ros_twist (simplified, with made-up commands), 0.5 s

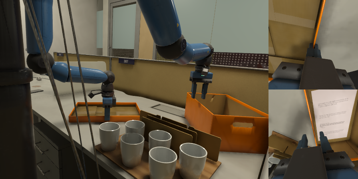R 637 -207 188, 0 0 -100, 65 -76 0, 40. L 360 172 27, 0 0 -100, -63 -77 0, 3. Base. Camera -203 -524 387, 73 65 -21, 68 -74 5

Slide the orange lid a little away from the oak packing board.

right_twist: {linear: {x: 0.000, y: 0.000, z: 0.000}, angular: {x: 0.00, y: 0.00, z: 0.00}}
right_gripper: {position: 0.040}
left_twist: {linear: {x: 0.011, y: 0.060, z: 0.005}, angular: {x: 0.00, y: 0.00, z: 0.00}}
left_gripper: {position: 0.000}
cmd_vel: {linear: {x: 0.000, y: 0.000}, angular: {z: 0.000}}
